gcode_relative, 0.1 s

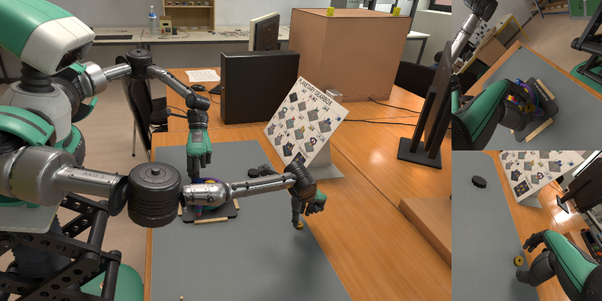R 738 -149 783, 0 0 -100, 71 71 0, 48, tips 15 16 124, 24 78 126, 6 78 125, -10 40 66, -22 39 60. L 456 60 827, 1 1 -100, 12 99 1, 15, tips 17 -31 123, 24 -62 125, 5 -61 124, -10 -43 56, -22 -42 51. Base. Camera 401 -784 1377, 16 86 -49, 98 -17 2

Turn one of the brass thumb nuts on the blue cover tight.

T1 G91 G1 X0.0 Y0.0 Z0.0 A0.0 B0.0 C0.0 S47.2
T2 G91 G1 X0.7 Y-0.5 Z-0.1 A-0.1 B0.1 C-12.9 S0.1
T2 M100 (thumb) -0.1 1.8 1.9
